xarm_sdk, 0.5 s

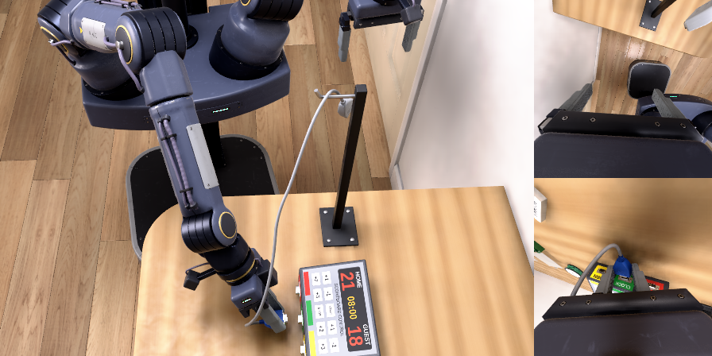R 672 75 833, 43 41 -80, -90 16 -40, 31. L 318 334 1094, 0 0 -100, 0 -100 0, 110. Camera 1074 -33 1845, -56 12 -82, 22 98 0
right.set_servo_cartesian([672.5, 74.8, 832.9, -153.7, 26.2, -87.9])
right.set_gripper_position(241)
left.set_servo_cartesian([318.4, 334.1, 1094.4, 179.9, 0.1, 0.0])
left.set_gripper_position(850)

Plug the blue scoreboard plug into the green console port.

right.set_servo_cartesian([674.8, 89.6, 829.5, -155.4, 21.7, -91.8])
right.set_gripper_position(0)
left.set_servo_cartesian([318.3, 334.3, 1094.4, 180.0, 0.1, 0.0])
